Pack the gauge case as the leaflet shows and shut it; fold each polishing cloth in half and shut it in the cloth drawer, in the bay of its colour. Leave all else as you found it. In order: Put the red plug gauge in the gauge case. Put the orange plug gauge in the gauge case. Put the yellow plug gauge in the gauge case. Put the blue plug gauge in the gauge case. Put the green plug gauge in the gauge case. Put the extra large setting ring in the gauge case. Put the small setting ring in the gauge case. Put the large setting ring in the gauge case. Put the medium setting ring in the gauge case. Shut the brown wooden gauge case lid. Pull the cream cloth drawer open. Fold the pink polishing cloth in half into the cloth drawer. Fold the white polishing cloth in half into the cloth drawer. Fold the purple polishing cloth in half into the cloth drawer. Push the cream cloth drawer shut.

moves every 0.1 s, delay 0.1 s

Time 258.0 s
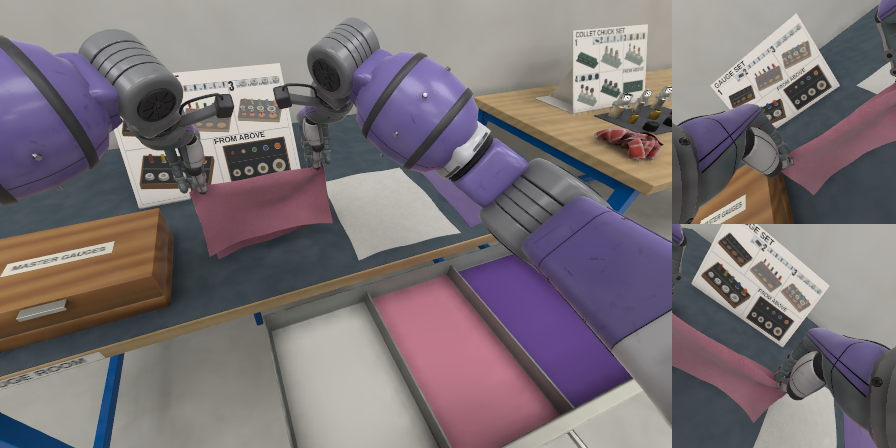C542 R491574372500600500464500593000t513542623i522550625m504555625r488547622e557555311 L444574353500600500536500407000t517460623i517447624m504451626r488453622e413531266 E480541

hold
hold
hold
hold
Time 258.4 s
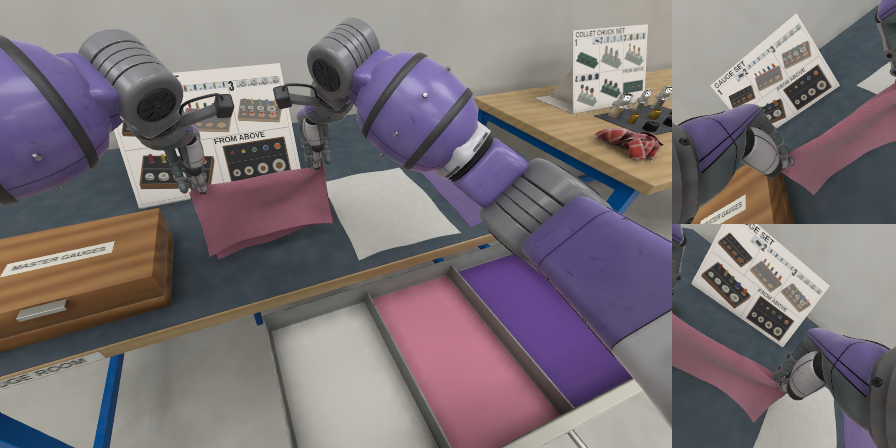C542 R491574372500600500464500593000t513542623i522550625m504555625r488547622e557555311 L444574353500600500536500407000t517460623i517447624m504451626r488453622e413531266 E480541

hold
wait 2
B500501499
B499504493
B498509482
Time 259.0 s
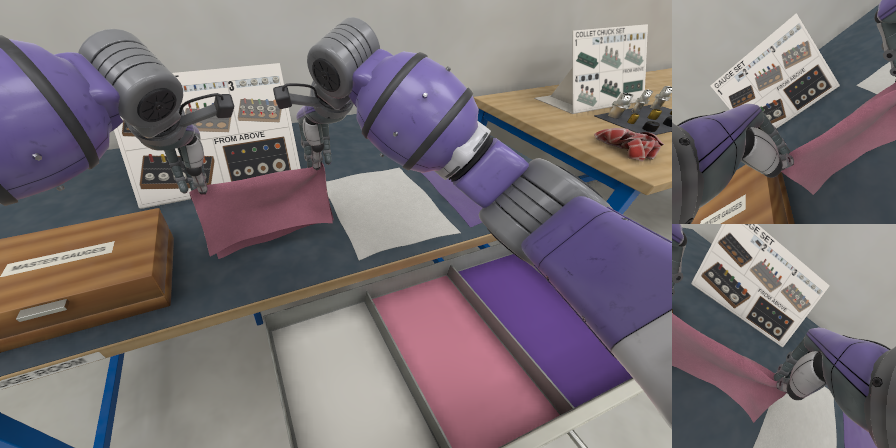C542 R491574372500600500464500593000t513542623i522550625m504555625r488547622e557555311 L444574353500600500536500407000t517460623i517447624m504451626r488453622e412531266 E480541

B497515469
B497521458
B497526449
B496530441
